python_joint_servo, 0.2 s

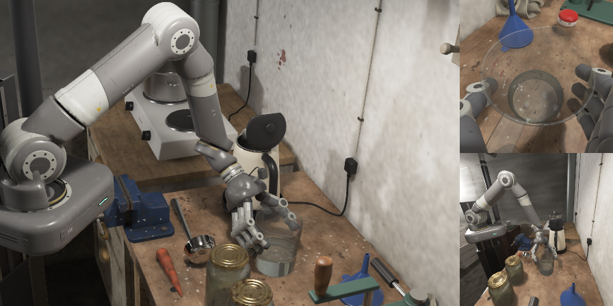R joints -52 49 11 112 -109 71 -133, 497 350 95, 76 -27 -59, -34 -94 0, 113, tips 0 -71 176, 30 65 178, 0 65 178, -30 64 178. Torso joints 885. Camera 904 -960 1102, -33 80 -49, 91 40 5
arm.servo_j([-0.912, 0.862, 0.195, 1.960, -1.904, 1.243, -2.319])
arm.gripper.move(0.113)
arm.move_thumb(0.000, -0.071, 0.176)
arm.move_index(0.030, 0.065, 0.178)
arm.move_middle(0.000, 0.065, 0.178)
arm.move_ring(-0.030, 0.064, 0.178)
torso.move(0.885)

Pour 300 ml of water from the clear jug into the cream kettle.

arm.gripper.move(0.110)
arm.move_thumb(0.000, -0.068, 0.176)
arm.move_index(0.030, 0.065, 0.179)
arm.move_ring(-0.030, 0.058, 0.178)
